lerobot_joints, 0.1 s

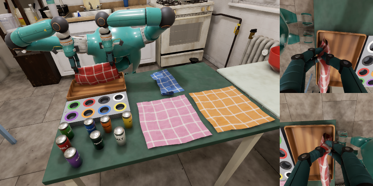R joints 137 97 -63 135 126 -102 -107, 350 -243 110, -2 -1 -100, -100 -1 2, 0, tips 0 -5 146, 12 5 148, -12 3 145. L joints 153 41 -76 109 -60 90 102, 361 -48 112, -2 0 -100, 100 1 -2, 0, tips 0 -6 141, 12 -17 145, -12 -17 144. Torso joints 223. Base. Camera 1132 -19 480, -78 12 -61, 20 98 -6
{"right_j1.pos": 136.9, "right_j2.pos": 97.2, "right_j3.pos": -62.9, "right_j4.pos": 134.6, "right_j5.pos": 125.6, "right_j6.pos": -102.1, "right_j7.pos": -106.7, "right_grip.pos": 0, "right_thumb_x.pos": 0.0, "right_thumb_y.pos": -5.1, "right_thumb_z.pos": 145.6, "right_index_x.pos": 11.5, "right_index_y.pos": 4.7, "right_index_z.pos": 147.6, "right_middle_x.pos": -11.5, "right_middle_y.pos": 2.6, "right_middle_z.pos": 145.5, "left_j1.pos": 153.0, "left_j2.pos": 41.2, "left_j3.pos": -76.5, "left_j4.pos": 108.7, "left_j5.pos": -59.6, "left_j6.pos": 89.6, "left_j7.pos": 102.3, "left_grip.pos": 0, "left_thumb_x.pos": 0.0, "left_thumb_y.pos": -6.1, "left_thumb_z.pos": 140.6, "left_index_x.pos": 11.5, "left_index_y.pos": -16.6, "left_index_z.pos": 145.2, "left_middle_x.pos": -11.5, "left_middle_y.pos": -16.6, "left_middle_z.pos": 144.4, "t1.pos": 223.2, "forward.pos": 0.0, "left.pos": 0.0, "turn_left.pos": 0.0}

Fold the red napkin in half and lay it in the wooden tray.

{"right_j1.pos": 134.7, "right_j2.pos": 96.1, "right_j3.pos": -64.2, "right_j4.pos": 132.6, "right_j5.pos": 124.6, "right_j6.pos": -101.7, "right_j7.pos": -108.4, "right_grip.pos": 0, "right_thumb_x.pos": 0.0, "right_thumb_y.pos": 26.0, "right_thumb_z.pos": 124.0, "right_index_x.pos": 11.5, "right_index_y.pos": -21.4, "right_index_z.pos": 132.3, "right_middle_x.pos": -11.5, "right_middle_y.pos": -19.1, "right_middle_z.pos": 132.8, "left_j1.pos": 150.7, "left_j2.pos": 41.3, "left_j3.pos": -76.9, "left_j4.pos": 106.8, "left_j5.pos": -59.6, "left_j6.pos": 89.5, "left_j7.pos": 99.8, "left_grip.pos": 0, "left_thumb_x.pos": 0.0, "left_thumb_y.pos": -24.8, "left_thumb_z.pos": 127.0, "left_index_x.pos": 11.5, "left_index_y.pos": 4.1, "left_index_z.pos": 136.5, "left_middle_x.pos": -11.5, "left_middle_y.pos": 0.4, "left_middle_z.pos": 137.4, "t1.pos": 223.1, "forward.pos": 0.0, "left.pos": 0.1, "turn_left.pos": 0.0}
